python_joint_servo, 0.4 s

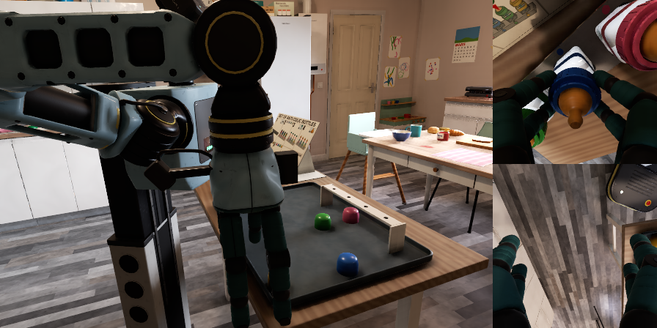R joints 46 124 -38 123 -64 88 80, 291 -449 294, 0 0 -100, -34 94 0, 112, tips 19 -66 131, 19 66 131, -19 66 131, -19 -66 131. L joints 88 127 -101 80 -87 78 -139, 103 711 114, -1 0 -100, -2 -100 0, 36, tips 19 26 131, 19 -27 131, -19 -27 131, -19 27 131. Torso joints 730. Base. Camera 348 -717 492, -19 94 -29, 98 18 -5
right.servo_j([0.809, 2.159, -0.664, 2.147, -1.120, 1.542, 1.392])
right.gripper.move(0.112)
right.move_thumb(0.019, -0.066, 0.131)
right.move_index(0.019, 0.066, 0.131)
right.move_middle(-0.019, 0.066, 0.131)
right.move_ring(-0.019, -0.066, 0.131)
left.servo_j([1.541, 2.223, -1.768, 1.398, -1.523, 1.357, -2.423])
left.gripper.move(0.036)
left.move_thumb(0.019, 0.026, 0.131)
left.move_index(0.019, -0.027, 0.131)
left.move_middle(-0.019, -0.027, 0.131)
left.move_ring(-0.019, 0.027, 0.131)
torso.move(0.730)
base.move(0.000, 0.000, 0.000)

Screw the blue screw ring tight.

left.servo_j([1.542, 2.222, -1.769, 1.395, -1.522, 1.357, -2.434])
left.gripper.move(0.047)
left.move_thumb(0.019, 0.032, 0.131)
left.move_index(0.019, -0.033, 0.131)
left.move_middle(-0.019, -0.034, 0.131)
left.move_ring(-0.019, 0.034, 0.131)
